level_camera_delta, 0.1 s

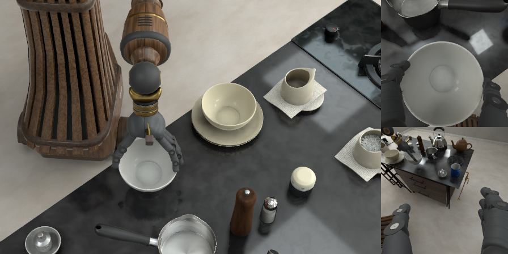R -729 1084 826, 73 60 -33, -37 -5 -93, 126, tips 0 -75 145, 23 74 147, 0 74 147, -23 74 147. L -80 1338 849, 1 91 -40, -100 -2 -6, 126, tips 0 78 143, 23 -70 146, 0 -83 141, -23 -81 142. Camera 2202, 2 81 58, 100 -2 0

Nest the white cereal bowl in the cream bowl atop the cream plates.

R500500501500500500500 L530474529500488500500t500475508i500506502m500521509r500516507
